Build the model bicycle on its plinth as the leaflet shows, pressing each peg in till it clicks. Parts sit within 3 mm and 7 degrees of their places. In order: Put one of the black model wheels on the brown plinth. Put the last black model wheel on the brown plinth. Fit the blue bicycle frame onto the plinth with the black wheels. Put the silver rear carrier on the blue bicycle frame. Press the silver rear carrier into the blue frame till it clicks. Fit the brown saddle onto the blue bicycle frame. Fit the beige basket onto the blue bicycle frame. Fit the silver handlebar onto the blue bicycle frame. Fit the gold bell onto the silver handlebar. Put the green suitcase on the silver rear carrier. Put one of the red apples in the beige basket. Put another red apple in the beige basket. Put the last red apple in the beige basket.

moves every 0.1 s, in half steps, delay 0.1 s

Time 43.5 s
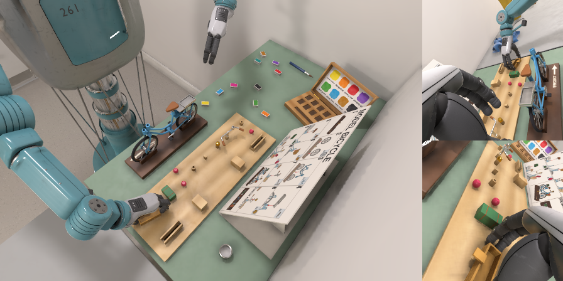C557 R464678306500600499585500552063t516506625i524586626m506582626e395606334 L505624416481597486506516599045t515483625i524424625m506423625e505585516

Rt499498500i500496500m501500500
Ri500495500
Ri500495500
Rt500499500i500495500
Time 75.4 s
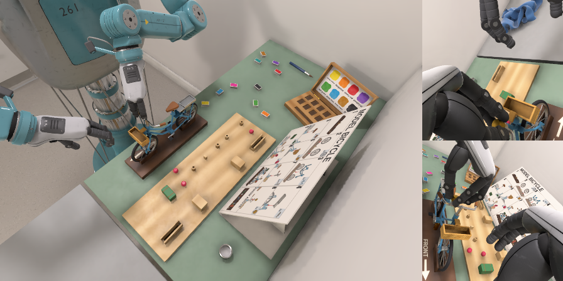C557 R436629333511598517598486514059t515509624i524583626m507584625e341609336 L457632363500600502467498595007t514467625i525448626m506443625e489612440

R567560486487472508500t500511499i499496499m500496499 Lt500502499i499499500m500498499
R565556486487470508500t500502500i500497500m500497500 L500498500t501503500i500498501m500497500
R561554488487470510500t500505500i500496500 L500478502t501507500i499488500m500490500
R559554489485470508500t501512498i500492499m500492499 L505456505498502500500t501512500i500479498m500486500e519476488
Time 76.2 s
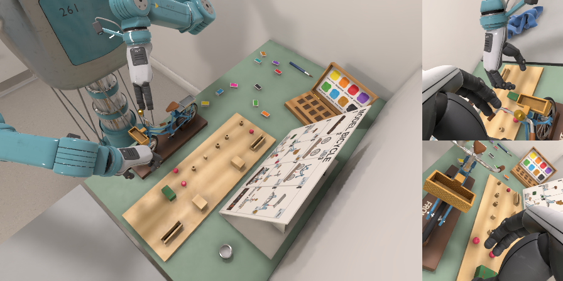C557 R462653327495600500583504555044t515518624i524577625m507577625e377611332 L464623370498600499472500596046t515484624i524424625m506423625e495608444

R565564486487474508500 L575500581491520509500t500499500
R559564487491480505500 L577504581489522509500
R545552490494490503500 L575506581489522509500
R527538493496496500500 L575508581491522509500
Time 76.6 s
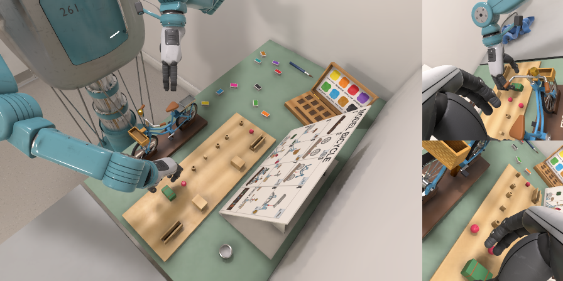C557 R475667324490599491572513568046t515516624i524578625m507577625e398606336 L479623387491599492487507599046t515484624i524423625m507423626e506607472

R512520497 L575508581491522509500
R504508498 L575508581491520509500
L572506580493516507500
L570504574495512505500
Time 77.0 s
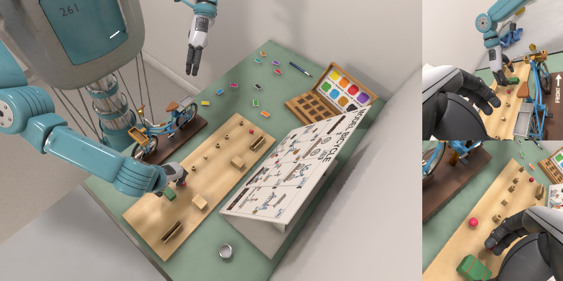C557 R477670324490599490571514569046t515516624i524578625m507577625e405604339 L494624404484598487502513599046t515483624i524423625m507423626e508595502

L556500558496508502500
L537500540
L519500522
R500500500
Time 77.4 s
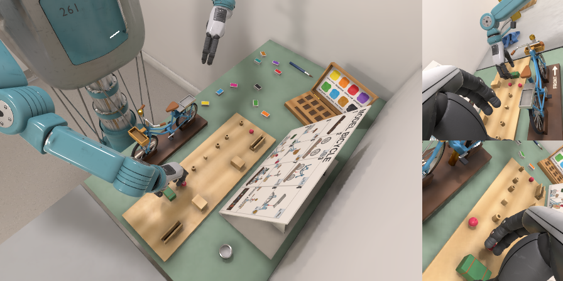C557 R477670324490599490571514569046t515516624i524578625m507577625e405604339 L505624415482597486506516599046t515483624i524423625m507423626e507583516

hold
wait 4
L498500500
hold
hold
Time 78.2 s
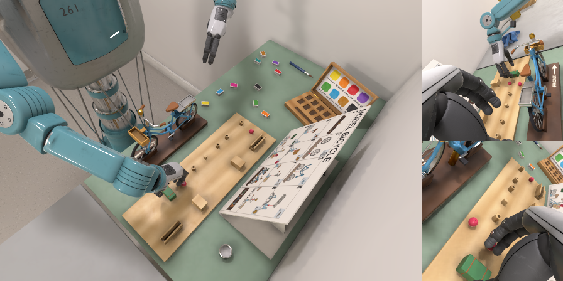C557 R477670324490599490571514569046t515516624i524578625m507577625e405604339 L505624416482597486506515599046t515483624i524423625m507423626e506582517

hold
R498512498t500505500i500495500m500495500
R498526496
R498530496
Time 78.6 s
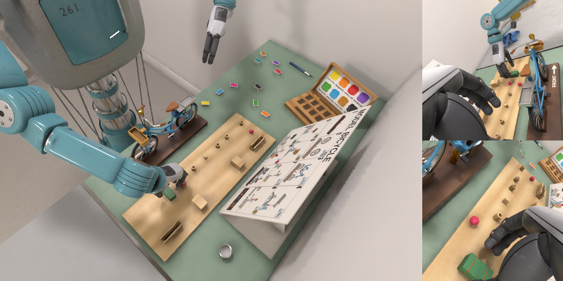C557 R477672323490599490571514569042t515518624i524575625m507575625e405604339 L505624416482597486506515599046t515483624i524423625m507423626e506582517

R498526496t500504500i500495500m500495500
R498516496t500503500
R500506498t500503500i500496500m500496500
Rt500503500i500496500m500495500
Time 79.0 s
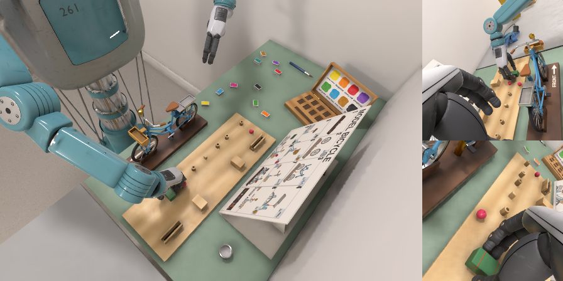C557 R476677323490599490571514569032t515523624i524570625m507570625e408603341 L505624416482597486506515599046t515483624i524423625m507423626e506582517

Rt500504500i500496500
Rt500504500i500496500m500495500
Rt500504500i500496500m500495500
Rt500504500i500496500m500495500
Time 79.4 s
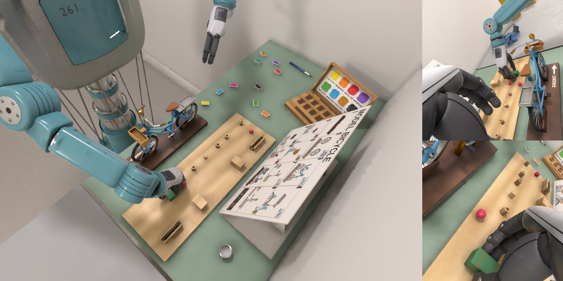C557 R477677323490599490571514569023t515526624i524565625m507565625e408603341 L505624416482597486506515599046t515483624i524423625m507423626e506582517

R500500500500502500500t500499500i500495500m499500500
Rt500502500i500499500m500499500
Rt500508498i499498499m500497498
Rt501514496i499497498m500494497
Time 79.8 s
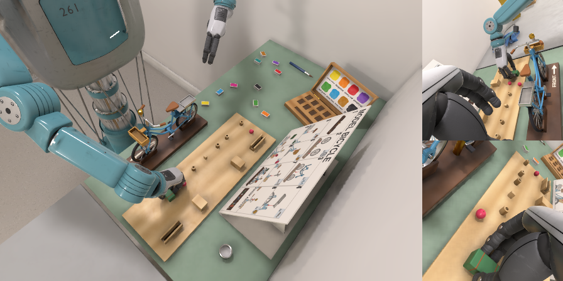C557 R477677323490599490572514568022t515526625i524563626m506563625e408603341 L505624416482597486506515599046t515483624i524423625m507423626e506582517

R500488500t501514496i499495498
R502468502500502500500i499494498m499493498
R507444509500512500500
R513424523500522500500
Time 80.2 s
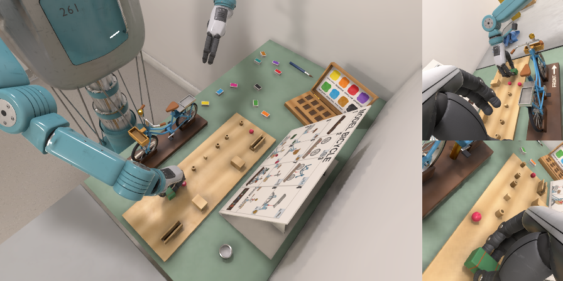C557 R477672323490599490573514567019t516529624i523563625m506563625e406604340 L505624416482597486506515599046t515483624i524423625m507423626e506582517

R516418532500530500500
R517424536500534500500
R517432538502538500500
R515440542502538500500
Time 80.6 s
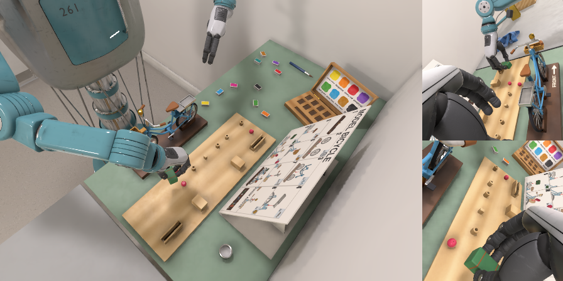C557 R480655330488599492586514549019t516529624i523563625m506562625e399607337 L505624416482597486506515599046t515483624i524423625m507423626e506582517

R514446545502538500500
R514450545502536500500
R514456547500536500500
R514460549500536500500
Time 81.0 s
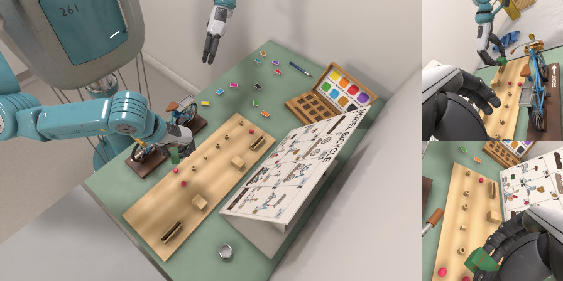C557 R483644339487599496596513523019t516529624i523563625m506562625e397609338 L505624416482597486506515599046t515483624i524423625m507423626e506582517

R512462551502538500500e516502512
R510464551502538500500e517494506
R511466553500536500500e524496511
R511470555500536500500e529498521
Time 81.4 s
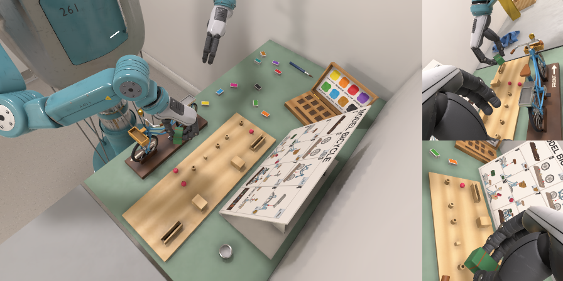C557 R486636350487599500599513496019t516529624i523563625m506562625e400609341 L505624416482597486506515599046t515483624i524423625m507423626e506582517

R511472557500536500500e530490514
R512474561500536500500e533480508
R510480565500538500500e539476507
R511484569502538500500e542474511
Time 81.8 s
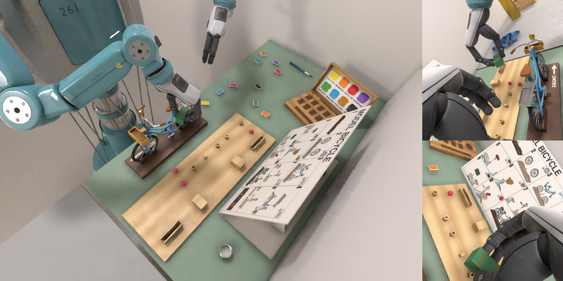C557 R488630363488599503595513470019t516529624i523563625m506562625e407607344 L505624416482597486506515599046t515483624i524423625m507423626e506582517

R509492575502536500500e545472519
R508502582500536500500e547470524
R502524582500534500500e544472527
R497548575502528500500e533480524
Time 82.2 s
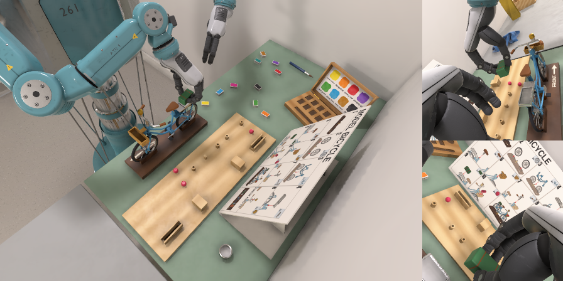C557 R490630380489599507583512446019t516529624i523563625m506562625e416601348 L505624416482597486506515599046t515483624i524423625m507423626e506582517

R495558555502520500500e522488515
R494554531e511492505
R496538513e502494498
Rt500511497m500493497
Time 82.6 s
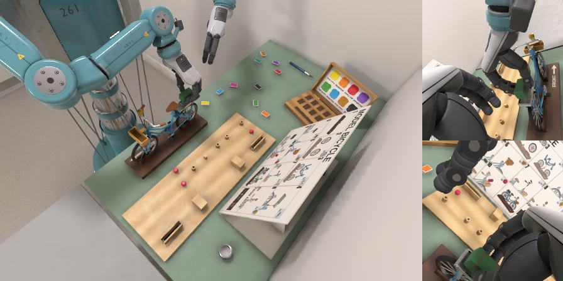C557 R488641390490599508576513436019t516529624i523563625m506562625e421598351 L505624416482597486506515599046t515483624i524423625m507423626e506582517

hold
R500500500
hold
hold
R500500500496500499500
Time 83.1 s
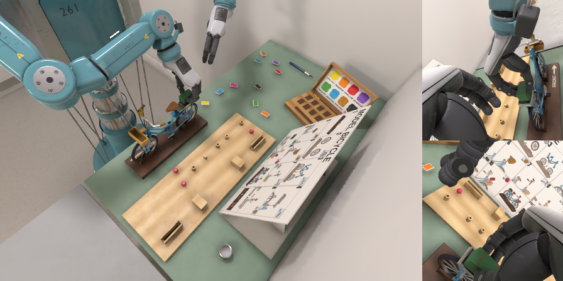C557 R488642390490599509576513437019t515529624i523563625m506562625e421598351 L505624416482597486506515599046t515483624i524423625m507423626e506582517

R502502500494500497500e508488497
R502502502492498497500e509482495
R502500500494498497500
R500500500496500499500
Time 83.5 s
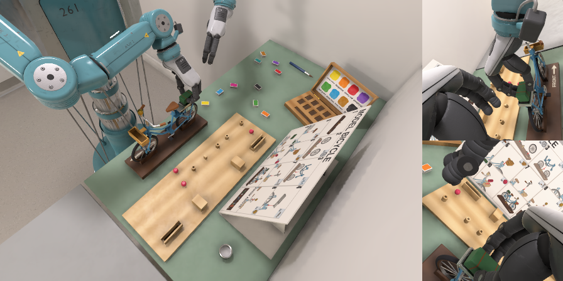C557 R489643390492600504577509437019t515529624i523563625m506562625e422596350 L505624416482597486506515599046t515483624i524423625m507423626e506582517

Re504494498
hold
hold
hold
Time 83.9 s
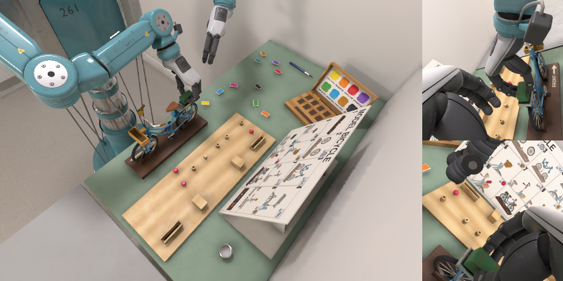C557 R489643390493600503577507436019t515529624i523563625m506562625e423595350 L505624416482597486506515599046t515483624i524423625m507423626e506582517

R500500500500500498500
hold
R500504500
R500506500
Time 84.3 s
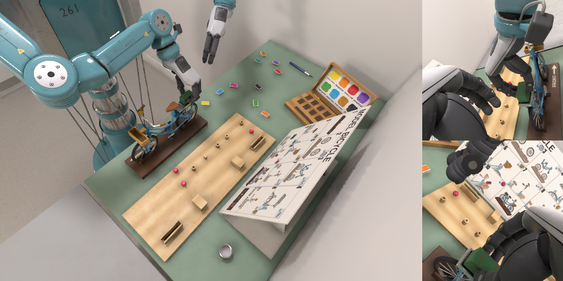C557 R489643390494600503577507436019t515529624i523563625m506562625e423595350 L505624416482597486506515599046t515483624i524423625m507423626e506582517

R500508500
R500508500
hold
hold
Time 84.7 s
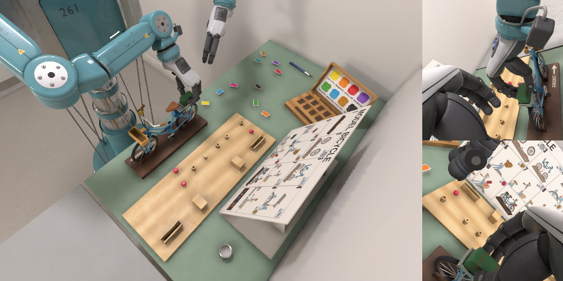C557 R489644390494600503577506436019t515529624i523563625m506562625e422595350 L505624416482597486506515599046t515483624i524423625m507423626e506582517

R498496500
R498490500
R500490500
L500500500
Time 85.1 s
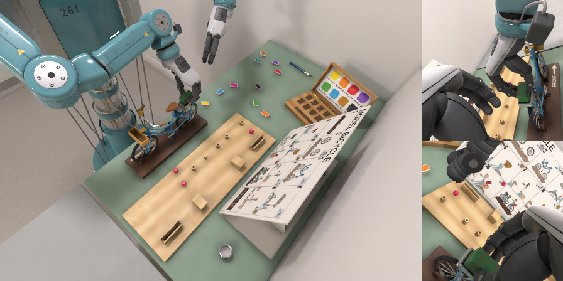C557 R489643390494600503577507436019t515529624i523563625m506562625e423595350 L505624416482597486506515599046t515483624i524423625m507423626e506582517

hold
hold
R500502500498498496500
R500504502494498497500
R500506502
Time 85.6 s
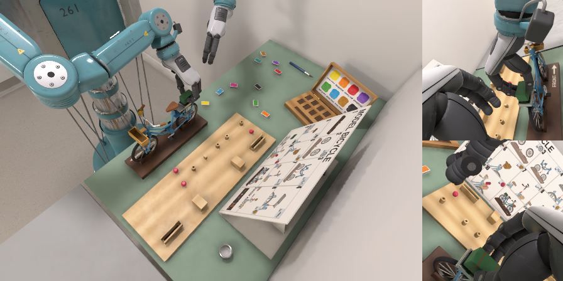C557 R489642390495600502577505437019t515529624i523563625m506562625e423595350 L505624416482597486506515599046t515483624i524423625m507423626e506582517

R500508500
R500510500
R500508500500500498500
R500508500
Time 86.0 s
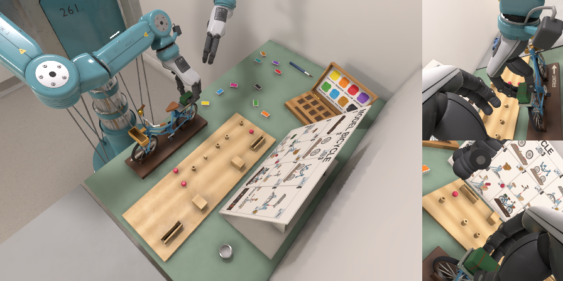C557 R489644390495600500578504437019t515529624i523563625m506562625e423596351 L505624416482597486506515599046t515483624i524423625m507423626e506582517

hold
hold
R498498500
R498490500
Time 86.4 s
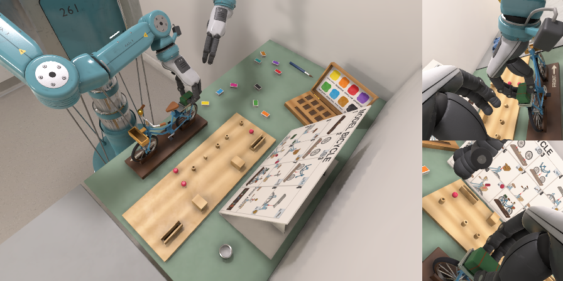C557 R489644390496600499578503437019t515529624i523563625m506562625e423596351 L505624416482597486506515599046t515483624i524423625m507423626e506582517

R500490500
hold
hold
hold
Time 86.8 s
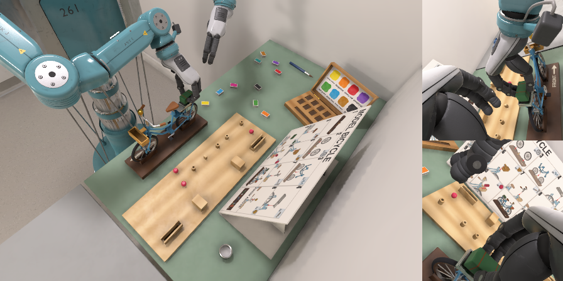C557 R489642390496600499578503437019t515528624i523563625m506562625e423595350 L505624416482597486506515599046t515483624i524423625m507423626e506582517

R500502500498504500500
R500504498498506500500
R500506500498506500500
R500508500
R500510500500500500500
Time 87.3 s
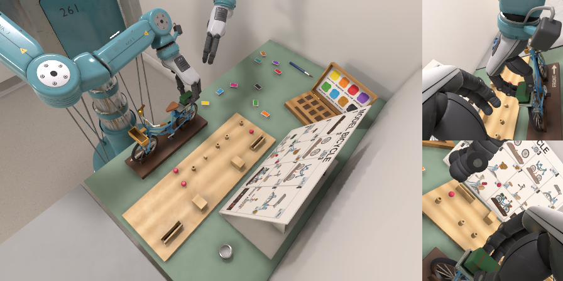C557 R489643390496600498575502434019t515528624i523563625m506562625e423596352 L505624416482597486506515599046t515483624i524423625m507423626e506582517

R500510500
hold
hold
R500500500
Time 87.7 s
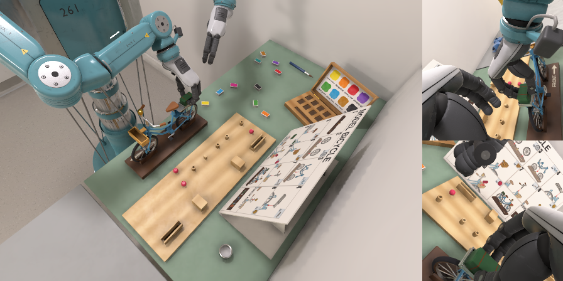C557 R489645390496600498575502434019t515528624i523563625m506562625e423596352 L505624416482597486506515599046t515483624i524423625m507423626e506582517

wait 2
Rt500506499i500497500m500496499
R500502500t499500500i500499500m500499500
Rt500499500i500501500m500501500
Rt500498500i500502500m500502500
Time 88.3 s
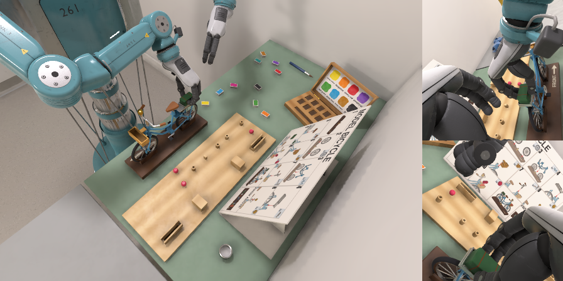C557 R489645390496600498575502434020t515527624i524563625m506563626e423596352 L505624416482597486506515599046t515483624i524423625m507423626e506582517

R500502500t500498500i500503500m500502500
R500498500t500497500i500503500m500503500
R500478498t500494500i500507500m500508500
R499456492500496500500t500496500e504476483
R498444470502486500500i500505500m500506500e491466457
